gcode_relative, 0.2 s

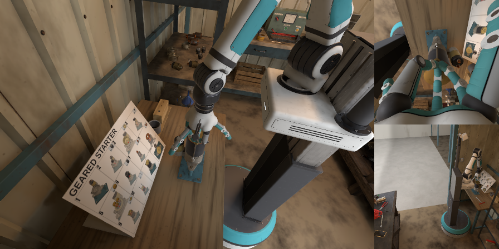R 363 245 1022, 0 0 -100, 61 -79 0, 0, tips 0 -5 141, 111 -36 129, 9 4 145, -2 8 144, -111 -36 129. Camera 325 664 1498, 14 -70 -70, -96 -27 8

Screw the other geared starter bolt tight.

G91 G1 X-0.3 Y0.1 Z0.0 A0.2 B-0.1 C-8.5 S0.0
